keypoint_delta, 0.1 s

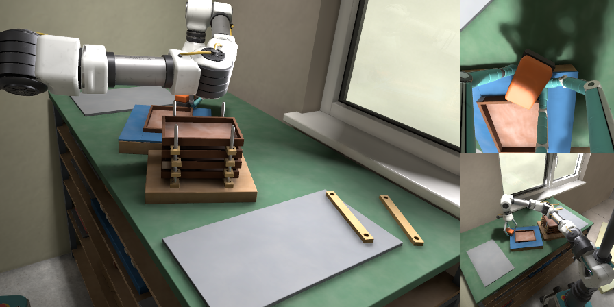R -99 432 1226, -5 100 -5, 86 2 -51, 35, tips 0 -42 199, 4 14 194, -4 14 194. Base. Camera 1290, 4 44 90, 100 -8 0

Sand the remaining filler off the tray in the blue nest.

R478498511512501492489501511t500535491i485482491m509474492 B500500500
